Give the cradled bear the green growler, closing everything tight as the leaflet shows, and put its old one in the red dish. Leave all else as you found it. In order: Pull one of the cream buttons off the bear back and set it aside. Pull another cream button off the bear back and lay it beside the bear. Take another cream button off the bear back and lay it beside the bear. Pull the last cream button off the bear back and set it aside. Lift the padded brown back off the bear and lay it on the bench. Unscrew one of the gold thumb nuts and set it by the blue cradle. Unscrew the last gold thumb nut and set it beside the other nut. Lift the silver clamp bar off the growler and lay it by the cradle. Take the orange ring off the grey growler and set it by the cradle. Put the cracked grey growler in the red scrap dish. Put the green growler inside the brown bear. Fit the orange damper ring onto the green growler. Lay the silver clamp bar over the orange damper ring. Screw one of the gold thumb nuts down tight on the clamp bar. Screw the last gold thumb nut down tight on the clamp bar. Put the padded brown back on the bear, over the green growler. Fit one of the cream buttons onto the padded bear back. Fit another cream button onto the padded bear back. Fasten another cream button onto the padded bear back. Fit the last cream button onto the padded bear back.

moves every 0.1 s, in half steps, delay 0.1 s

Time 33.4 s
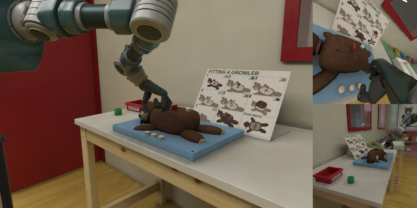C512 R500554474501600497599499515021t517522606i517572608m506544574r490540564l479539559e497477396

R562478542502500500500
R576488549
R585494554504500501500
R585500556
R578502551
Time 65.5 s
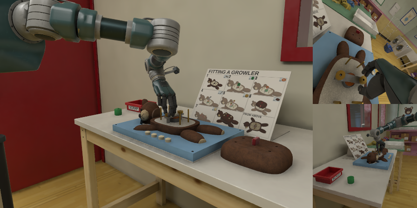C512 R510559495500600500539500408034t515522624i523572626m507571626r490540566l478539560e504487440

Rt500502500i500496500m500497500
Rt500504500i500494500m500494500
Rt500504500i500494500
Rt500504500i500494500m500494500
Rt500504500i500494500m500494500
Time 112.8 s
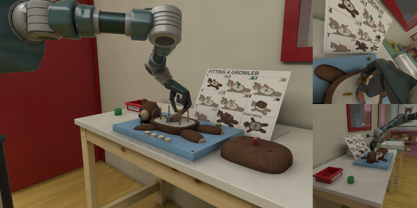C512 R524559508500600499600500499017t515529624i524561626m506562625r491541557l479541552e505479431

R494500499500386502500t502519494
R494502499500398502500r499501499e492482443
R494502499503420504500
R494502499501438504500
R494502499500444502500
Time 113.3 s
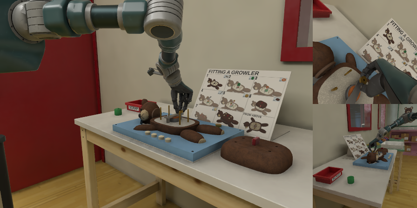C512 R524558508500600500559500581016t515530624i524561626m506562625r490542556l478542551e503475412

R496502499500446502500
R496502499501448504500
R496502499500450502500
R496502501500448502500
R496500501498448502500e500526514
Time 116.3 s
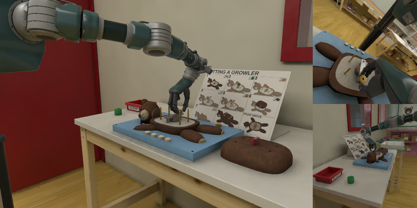C512 R524559509500600500408500461027t515526624i524568626m506569626r490542557l478542551e499487459

R493498497500622498500i501500500r500500503l501498505
R493498497502622500500i500498500m500499500r500500502l500500503e516488373
R493496497502622500500i500498500r500500502l500500502
R494496499502618500500r500500502l500500502
R494498499502612500500r500500502e495474405
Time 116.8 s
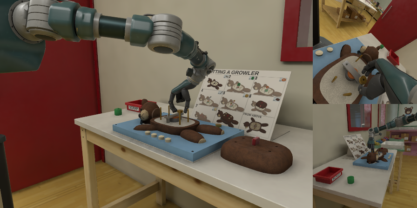C512 R524559508501600499422501563035t515522624i524572625m506572625r490541564l479540558e504485430

R494498501502596500500
R494498501502576500500
R494500499500564498500
R496500499500562498500e496484476
R496498499500560498500
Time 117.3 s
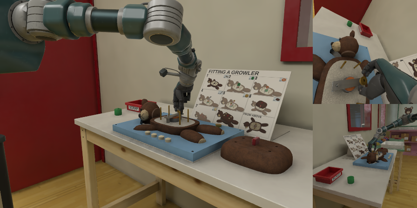C512 R524559508500600499492501600034t515522624i524572625m506572625r490541566l479540559e503479413

R496498501500556500500
R496498501500556500500e502488498
R496498501500556498500
R496498501502560498500
R498500498500570498500
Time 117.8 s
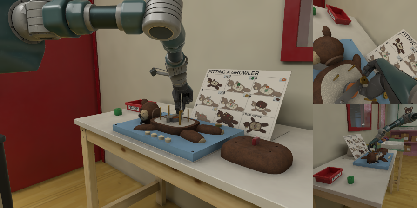C512 R524558508499600499542501591034t515522624i524572625m506572625r490541566l479540560e502476411

R500498500500576498500
R500496502500584498500
R498498500500602498500
R500498500499616496500e510514590
R500498500497622496500
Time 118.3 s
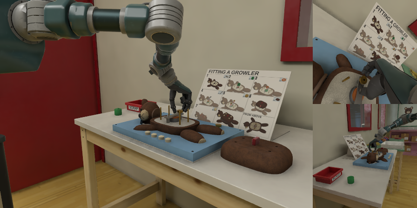C512 R524559508499600500592501540034t515522624i524572625m506572625r490541566l479540560e504479419

R500496500498622498500e499518608
R498498498498622498500
R498498498498622498500e487520598
R496500499498622500500
R496498501498604500500
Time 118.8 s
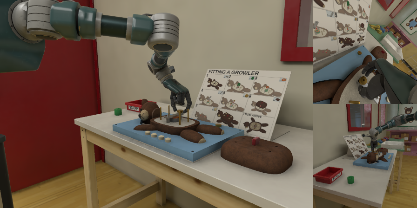C512 R524559508500600501577500437034t515522624i524572625m506572625r490541566l479540560e503484445

R494498499498560500500
hold
R497498496
hold
hold
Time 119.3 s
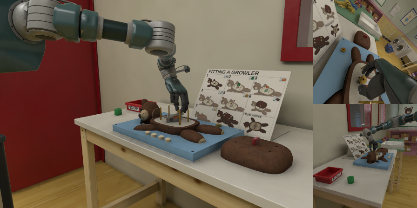C512 R524558508500600500539500408034t515522624i524572625m506572625r490541566l479540560e501487453

Rt500501500i500499500m500498500
Rt500504500i500496500m500495500
Rm500495500
Rt500504500i500496500m500495500
Rt500503500i500496500m500495500
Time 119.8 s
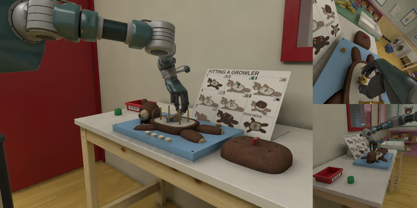C512 R524559508500600500539500408027t515526624i524568625m506567625r490541566l479540560e501487453

Rt500503500i500496500m500495500
Rt500503500i500496500m500500499
Rt500503500i500496500m500501499
Rt500499500i500498500
Rt501505499i499498499m500494499
Rt501511497i499495498m500491498r500500497l500500497
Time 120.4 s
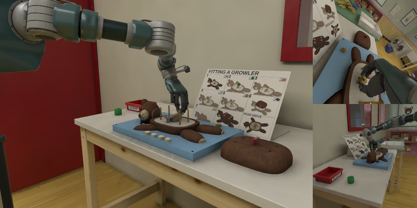C512 R524559508500600500539500408021t515529624i524563625m506565625r490541566l479540560e501487453

Rm500493498l501500497
R496498499500498500500t501512496i499494498m499493497r500500497
R496498499500478500500t501512497r500500497l501501498
R498498498500450500500l500500498
R497498496500418500500r500500497l500500498e514480451
R497498496500394502500t500511497i499495499r500501497l500500498
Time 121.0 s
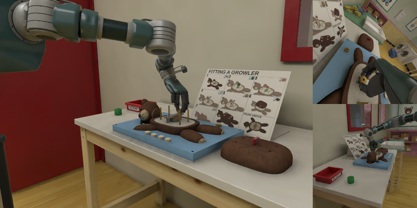C512 R524559508500600500554500416017t516531624i524562625m505564625r490541561l479540555e502486450

R498498498500382502500t500512497m501493498l500501498
R496500499500380502500t499514495i499494498m501492497r500501497l500501498e509474405
R496500499502378502500t499517495i499493498l500501498
R496500499502378502500t499518494m500491497r500501498
R496500499500384502500l500501499
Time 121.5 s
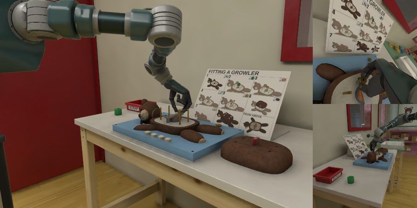C512 R524558508500600500600500504017t516530624i524562625m506563625r490542557l478541552e505480429

R496502499500392502500t500517494r499501499e489486429
R496502499502406502500
R496502499502424502500
R496502499500438502500
R496502499500444502500
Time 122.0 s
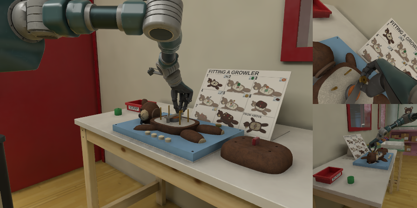C512 R524558508500600499559500581017t515531624i524562625m506564625r489542556l478542551e503477411

R496502499501446504500e502492500
R496502499501446504500
R496502501500446502500
R496502501500446502500
R496500501500446502500e500524514
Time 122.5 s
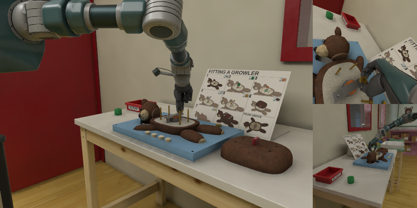C512 R524558508500600500513500599017t515531624i524561625m506563625r489542556l478542551e503476411

R496500501500438502500
R496500501500426502500
R496500501500416502500
R496500501500402502500
R498500500500388502500
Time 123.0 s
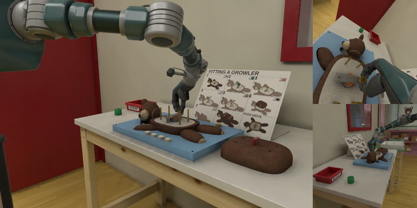C512 R524558508501600500454500589017t515530624i524561625m506563625r489542556l478542551e504481419

R498498500498380502500e498522628
R498496502498378502500
R498494502498378502500
R498492500498378502500t499517495m499491496r500501500e471506625
R498490500498378500500e473494608
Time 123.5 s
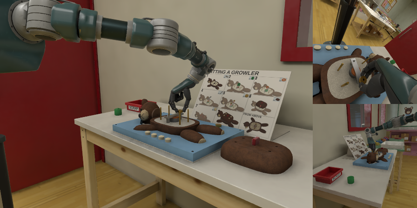C512 R524558508500600501400500504017t516531623i524562625m506563625r489542556l478542551e502487448

R498488500498380500500e475488578
R496490501498414500500
R496492501498460500500t500516495m500489495
R496496499498490498500
hold
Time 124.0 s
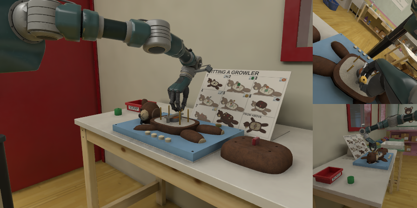C512 R524557508499600501430500429016t515531624i524562625m505563625r490543556l478542551e498485463

Rt500515495m501490496
Rt499510497i499496499m501493497
hold
hold
hold
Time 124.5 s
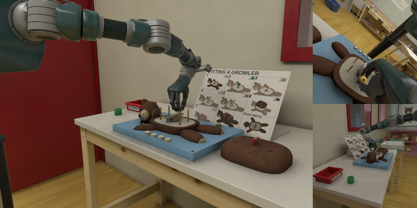C512 R524557508500600500430500429017t514530624i524562625m506564625r490543556l478542551e498485463

hold
R496484499500510500500
R496470499500526500500
R497458496500554498500
R499456496500578498500
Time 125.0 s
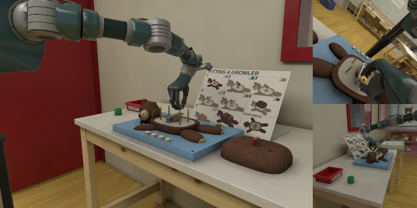C512 R524554508500600500424500435017t513530624i524562625m506564625r490543556l478542551e499484462

R511462496500598498500t501512497m499491496e515490449
R524472498502608498500t502514496i499495498m499490496e518492442
R538484497502614498500t502516495i499494498m500489495e516496432
R546494496502616500500t502517495e516502428
R550498497502616500500e510502417
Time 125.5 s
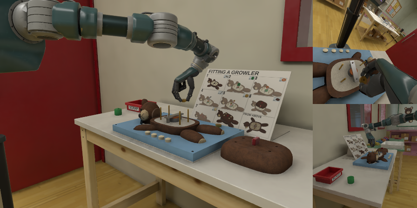C512 R529546508501600499401501515017t514530624i524561625m506563625r490543556l478542551e503481447

R552500497500616498500i498494498e505496412
R552500497500616498500e501490413
R550502497501614496500e497486417
R542510497501608496500e496488430
R534520498502602498500e495488448
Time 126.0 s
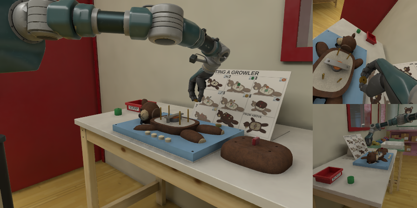C512 R544546507499600499464501593017t514530624i524562625m507563625r490543556l478542551e505479425

R528524499500590498500e497484472
R520526498499574496500
R514526500499564496500
R512526498499562496500
R514530498500562498500
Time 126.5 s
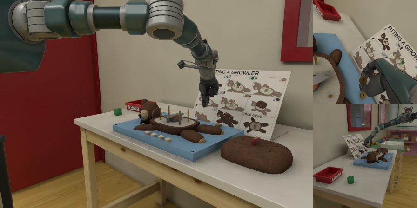C512 R552552507499600499538501592017t514530624i524562625m507563625r490543556l478542551e504475417

R514536500500562498500
R514540500500560498500
R508552501501544496500e500542522
R502568500502524498500e501548526
R499564494e501536526
